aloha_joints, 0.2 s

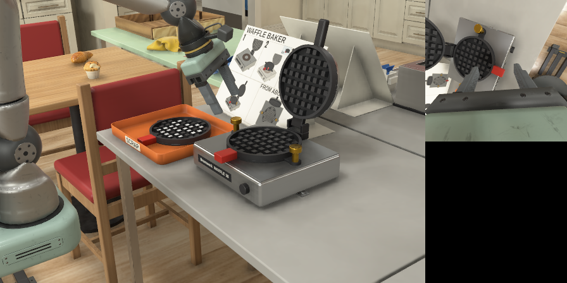R joints -12 -1 -41 112 -1 45 38, 451 -232 239, 35 -20 -91, -87 -43 -25, 70. Torso joints 368. Camera -157 -1135 607, 49 78 -40, 83 -55 -4
[-0.201, -0.017, -0.709, 1.956, -0.015, 0.782, 0.657, 0.63, 0.368]

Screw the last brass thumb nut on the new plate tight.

[-0.204, -0.030, -0.703, 1.964, -0.036, 0.782, 0.654, 0.63, 0.368]
